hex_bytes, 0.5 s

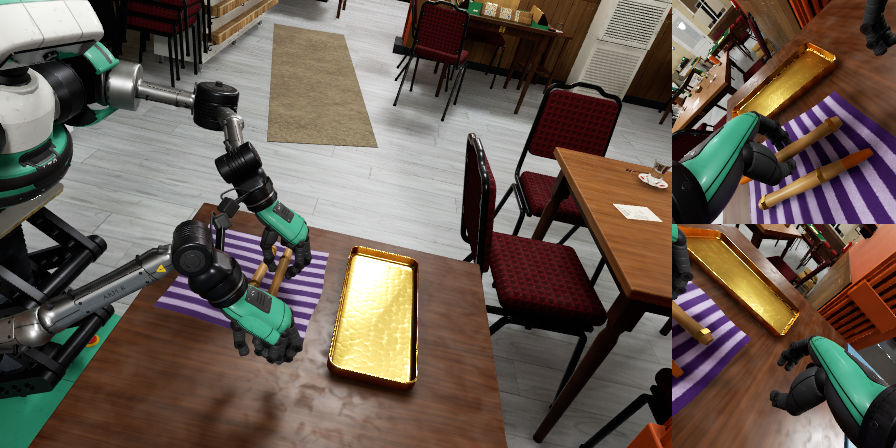R -12 605 518, 0 100 0, 100 0 0, 39, tips 14 20 124, 24 73 125, 6 74 125, -9 40 66, -22 39 60. L 0 620 734, -1 100 1, -98 -1 17, 18, tips 16 -30 124, 24 -63 125, 6 -63 125, -10 -43 56, -22 -42 51. Base. Camera 1464, 10 56 82, 99 -17 0

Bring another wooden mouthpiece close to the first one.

7FF80480380080080098C8008008008008008008008008008008008008008008007FD8048F6800800800F7A800800800800800800800800800800800800800800800800800800
